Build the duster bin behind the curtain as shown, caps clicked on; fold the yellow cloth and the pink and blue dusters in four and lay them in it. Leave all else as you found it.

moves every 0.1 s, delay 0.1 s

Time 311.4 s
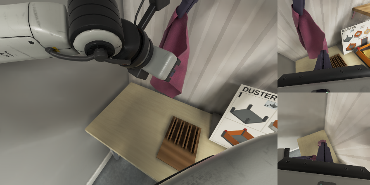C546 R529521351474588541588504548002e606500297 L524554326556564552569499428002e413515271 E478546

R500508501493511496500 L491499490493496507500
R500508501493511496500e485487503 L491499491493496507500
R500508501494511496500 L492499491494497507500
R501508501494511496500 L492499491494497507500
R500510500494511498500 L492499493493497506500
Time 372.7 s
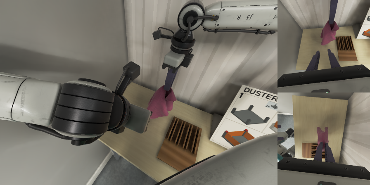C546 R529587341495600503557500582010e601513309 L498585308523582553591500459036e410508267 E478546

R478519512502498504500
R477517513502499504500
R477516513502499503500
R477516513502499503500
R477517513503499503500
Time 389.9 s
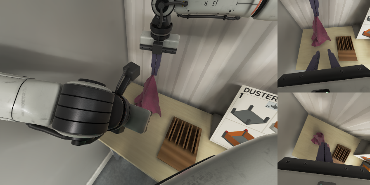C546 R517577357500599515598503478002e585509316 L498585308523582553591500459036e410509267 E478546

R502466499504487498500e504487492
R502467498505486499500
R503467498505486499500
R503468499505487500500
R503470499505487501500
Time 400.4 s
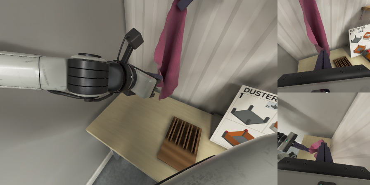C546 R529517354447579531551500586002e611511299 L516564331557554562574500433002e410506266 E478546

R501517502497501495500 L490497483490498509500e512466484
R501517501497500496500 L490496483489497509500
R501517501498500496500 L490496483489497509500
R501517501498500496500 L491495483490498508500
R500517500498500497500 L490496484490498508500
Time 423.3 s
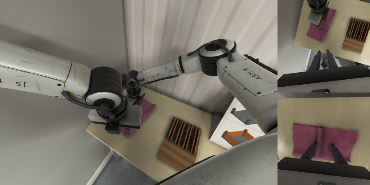C546 R492645347500600500565500576059e555542327 L485601299502599517599500488026e422497267 E478546

R501505499499500500497
hold
R502505499500500500497
hold
R501506499500500499497
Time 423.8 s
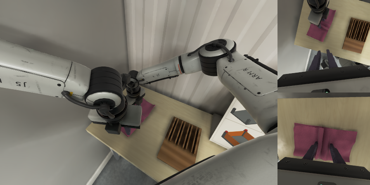C546 R492645347500600500565500576054e555542327 L485601299502599517599500488026e422497267 E478546

hold
R502505499499500500497
hold
R502505500500500499497
hold
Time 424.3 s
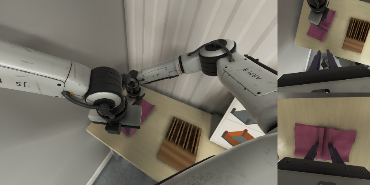C546 R492645347500600500565500576045e555542327 L485601299502599517599500488026e422497267 E478546

R501505499500500500497
hold
R502505499499500500497
hold
R502505499500500499497
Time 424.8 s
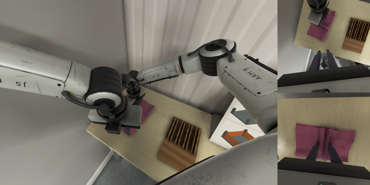C546 R492645347499600500564500576040e555542327 L485601299502599517599500488026e422497267 E478546

hold
R501505499499500500497
hold
R502506500500500499497
hold
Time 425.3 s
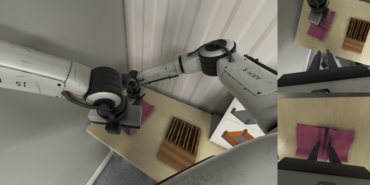C546 R492645347500600500565500576032e555542327 L485601299502599517599500488026e422497267 E478546

R501506499500500500497
hold
R502505499499500500497
hold
R502505499500500499497
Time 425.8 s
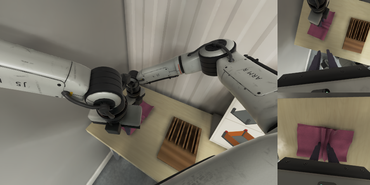C546 R492645347500600500564500576026e555542327 L485602299502599517599500488026e422497267 E478546

hold
R501505499500500500497
hold
R502505500499500500497
hold
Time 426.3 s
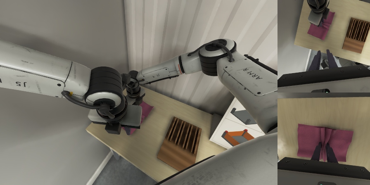C546 R492645347499600500564500576018e555542327 L485601299502599517599500488026e422497267 E478546

R501505499500500499497
hold
R501505499500500500497
hold
R502505500499500500497
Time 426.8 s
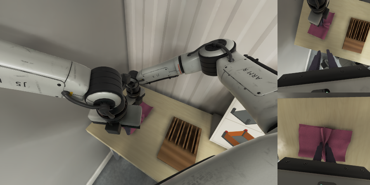C546 R492645347500600500565500576013e555542327 L485601299502599517599500488026e422497267 E478546

hold
R501505499500500499497
hold
R501505499
hold
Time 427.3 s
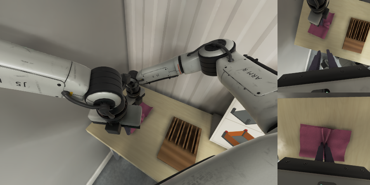C546 R492645347500600500565500576005e555542327 L485601299502599517599500488026e422497267 E478546

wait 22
R501505499499500500497
hold
hold
hold
hold
hold
hold
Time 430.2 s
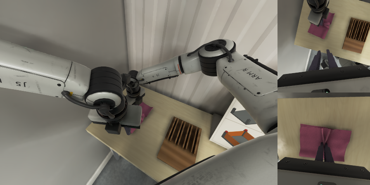C546 R492645347500600500565500576005e555542327 L485601299502599517599500488026e422497267 E478546

hold
R501503499
R502500499
R502496499
R501491500
R500486500
R500484500
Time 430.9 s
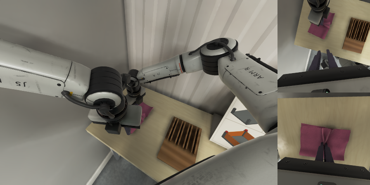C546 R493643346500600500565500576005e556540327 L485601299502599517599500488026e422497267 E478546

R500483500
R500483501
R500483501
R501483500
R500486500
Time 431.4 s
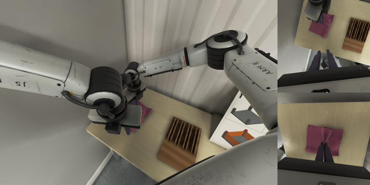C546 R493634346500600500565500576004e558536327 L485601299502599517599500488026e422497267 E478546

R500488500
R501491500
R500494500
R500497500
hold
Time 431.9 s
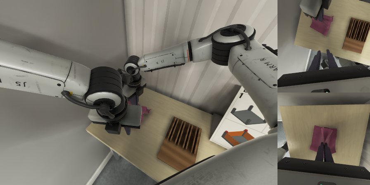C546 R493628346500600499565500576004e560533327 L485601299502599517599500488026e422497267 E478546

hold
hold
R500500500
R500496500501499500500
R501492501
R501487501
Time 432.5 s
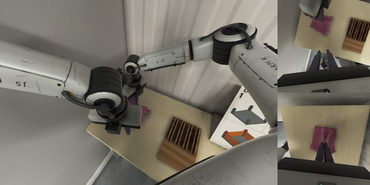C546 R493627346500600500564500577004e560532327 L485602299502599517599500488026e422497267 E478546

R501483500499499500500
R501477501
R502473501500498500500
R503472501501498500500
R504473501500497500500
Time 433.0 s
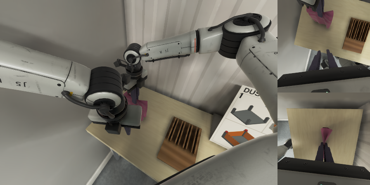C546 R494615347500600500562500578005e563527326 L485602299502599517599500488026e422497267 E478546

R505474500500492499500e506486497
R508477498500488499500e509486496
R511481497500486500500
R511485496499484500500
R511487496499483500500
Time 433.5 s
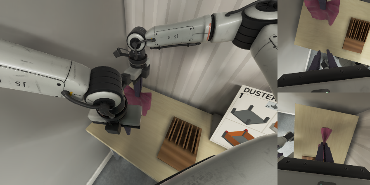C546 R498602346500600501546499589004e568520325 L485601299502599517599500488026e422497267 E478546

R511488496500483499500
R511487496500484499500
R511487496500484500500
R511488496500483500500
R511488496500483500500
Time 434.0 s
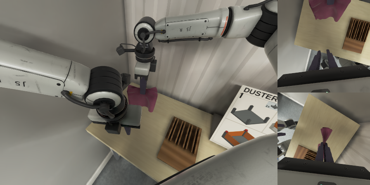C546 R504595344500600501517499599005e575518323 L485601299502599517599500488026e422497266 E478546

R511487496500484500500
R512487497499484499500
R511488496499484499500
R510489496500484500500e511495495
R510490494500483500500
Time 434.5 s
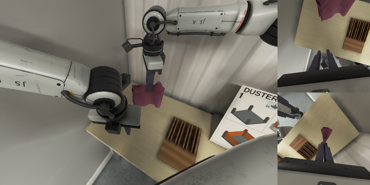C546 R510589342500600500486500599005e581517320 L485601299502599517599500488026e422497266 E478546

R509492493500483500500
R508494492500484500500
R508495492500484499500
R507495492499483499500
R507495492499484500500
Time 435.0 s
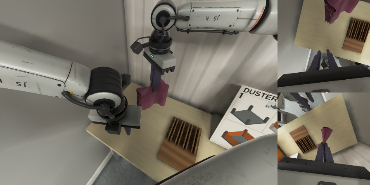C546 R515585338500600501455499590005e587516318 L485602299502599517599500488026e422497267 E478546

R508496492500484500500
R508496492500483500500
R508496491500483500500
R507496491500484499500
R507495492500484499500e508497495
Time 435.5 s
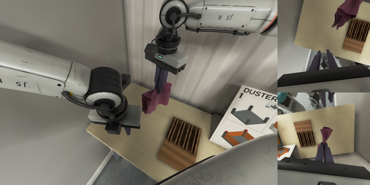C546 R519583333500600501430499571005e592517316 L485602299502599517599500488026e422497267 E478546

R507495491499484500500
R507496491499484500500
R507497490500483500500
R507497489500483500500
R506497488500484500500
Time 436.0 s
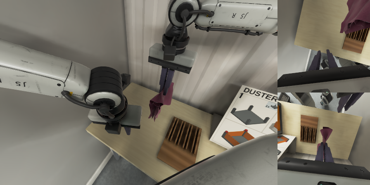C546 R523580328500600501411499546005e596517313 L485601299502599517599500488026e422497267 E478546

R505498487499484499500
R505498487499484499500
R506497487500484500500
R506497488500484500500
R505498490500486500500e506498495
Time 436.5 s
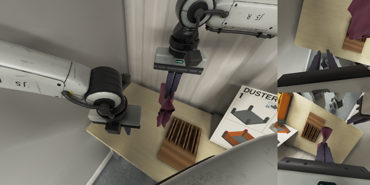C546 R526579321500600501402500518005e600518311 L485601299502599517599500488026e422497267 E478546

R504499491499488500500
R503499493499491500500
R502499495500494500500
R501499498500497500500
hold
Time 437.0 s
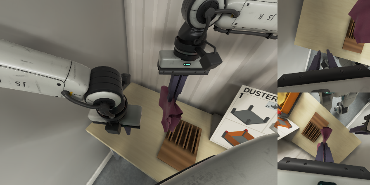C546 R528578318500600500400500500005e602518309 L485601299502599517599500488026e422497267 E478546

hold
hold
hold
hold
hold
hold
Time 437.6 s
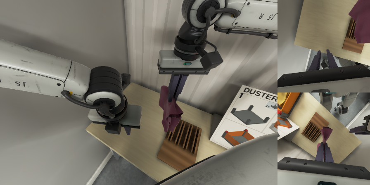C546 R528578318500600500400500500005e602518309 L485601299502599517599500488026e422497266 E478546

hold
B500500498
B500500492
B500500482
R500500500500499500500 B500500471
R501500500 B500500462
L501500500 B500500453
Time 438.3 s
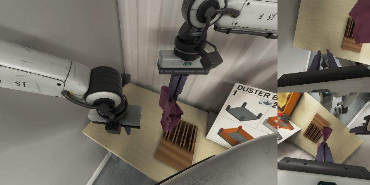C546 R528578318500600500400500500005e602518309 L485601299502599517599500488026e422497267 E478546

B500500445
B500500438
R501500499 B500500433
B500500428
R500500500500501500500 B500500424
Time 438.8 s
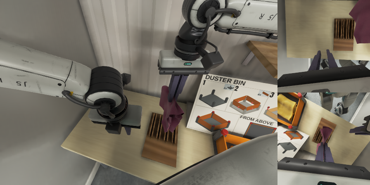C546 R528578318500600500400500499005e603518309 L485601299502599517599500488026e423497267 E478546

R500500500 B500500421
B500500420
B500500421
B500500423
B500500426
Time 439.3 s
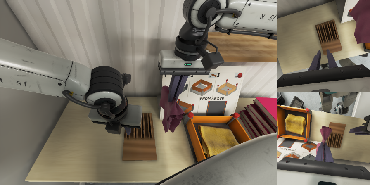C546 R528578318500600500400500500005e603518309 L485601299502599517599500488026e423497267 E478546

B500500430
B500500435
B500500442
B500500450
B500500458
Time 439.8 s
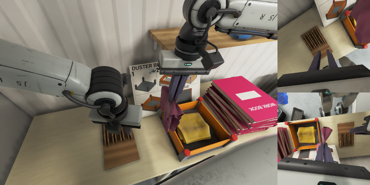C546 R528578318500600500400500500005e603518309 L485601299502599517599500488026e423497267 E478546

R499500500 B500500467
B500500476
B500500487
R499500500 L499500500
hold
